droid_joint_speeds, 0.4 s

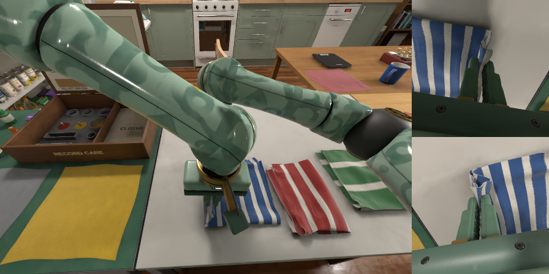R joints 96 15 -77 93 122 -119 -64, 522 -12 853, 0 8 -100, 0 -100 -8, 5. L joints 137 2 -115 116 130 -71 122, 377 -13 853, 2 5 -100, -1 100 5, 7. Torso joints 184. Base. Head 0 46. Camera 220 0 1216, 70 0 -72, 0 -100 0

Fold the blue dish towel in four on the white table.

[-0.01, 0.02, 0.00, 0.02, 0.00, 0.01, 0.00, 1.00, 0.00, -0.02, 0.00, -0.02, 0.01, -0.01, 0.00, 0.95, 0.000, 0.000, -0.012, -0.001, 0.00, 0.00]
